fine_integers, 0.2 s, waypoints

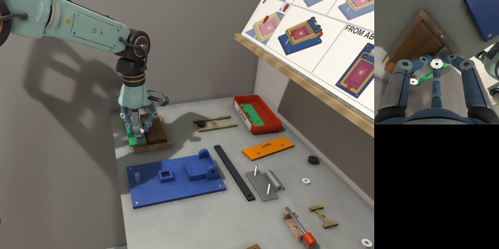R 415 130 49, 0 0 -100, -100 0 0, 22, tips 0 -19 148, 17 10 148, -16 10 148. Base. Camera 145 -558 523, 45 72 -53, 85 -53 0
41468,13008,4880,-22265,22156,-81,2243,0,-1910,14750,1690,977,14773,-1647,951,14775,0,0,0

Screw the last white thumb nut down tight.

41466,13006,4780,-19403,24709,-81,584,0,-610,14051,90,77,13773,-47,51,13775,-16,-8,0
